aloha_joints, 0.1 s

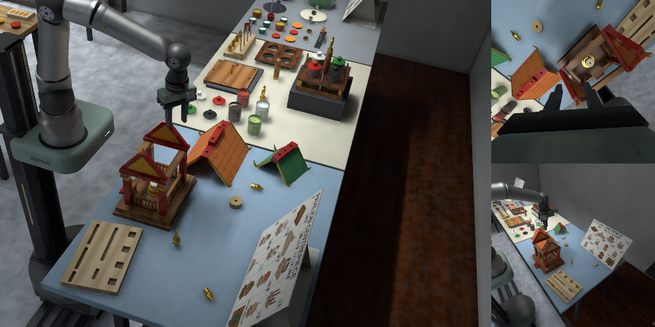R joints 47 12 52 104 -10 69 44, 476 -9 1178, 0 0 -100, -59 -81 0, 42. Torso joints 576. Base. Camera 990 -1183 2149, -17 73 -66, 95 31 10
[0.822, 0.202, 0.912, 1.814, -0.171, 1.211, 0.767, 0.38, 0.576, 0.000, 0.000, 0.000]

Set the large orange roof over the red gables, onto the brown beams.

[0.703, 0.247, 0.887, 1.796, -0.205, 1.199, 1.022, 0.38, 0.576, 0.000, 0.000, 0.000]
